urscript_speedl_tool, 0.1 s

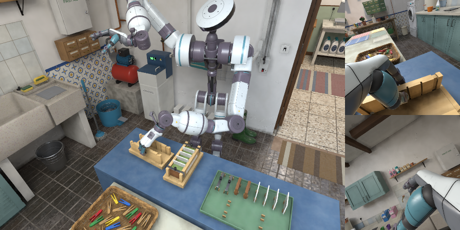R -438 356 1216, -85 30 -44, -53 -39 75, 119, tips 21 -14 152, 30 130 154, 6 130 155. L -222 940 947, -27 95 18, 56 1 83, 10, tips 22 -41 153, 29 -72 155, 6 -73 154. Base. Camera 1024, -3 58 81, 100 5 0

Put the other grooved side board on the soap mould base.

speedl(in_tool([0.000, 0.000, 0.000, 0.00, 0.00, 0.00]), a=5) # right
rq_move(0) # right
set_thumb([0.000, 0.000, 0.000]) # right
set_index([0.000, 0.000, 0.000]) # right
set_middle([0.000, 0.000, 0.000]) # right
speedl(in_tool([-0.003, 0.000, 0.010, 0.00, 0.09, 0.00]), a=5) # left
rq_move(255) # left
set_thumb([0.000, 0.000, 0.000]) # left
set_index([0.000, 0.000, 0.000]) # left
set_middle([0.000, 0.000, 0.000]) # left
set_base([0.000, 0.000, 0.00])
